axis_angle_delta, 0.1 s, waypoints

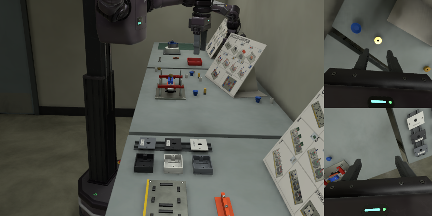R 495 -349 1155, 0 0 -100, -10 -100 0, 79. L 545 535 949, 0 -1 -100, -64 -77 1, 41. Base. Camera 699 -1585 1390, -25 90 -36, 96 28 2

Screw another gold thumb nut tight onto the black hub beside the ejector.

right position: -0.1 0.0 0.1; rotation: 0.42 0.55 0.72 0.6
left position: 0.4 -0.2 -3.2; rotation: 0.50 -0.80 0.34 0.5
base: 0.0 0.0 0.0
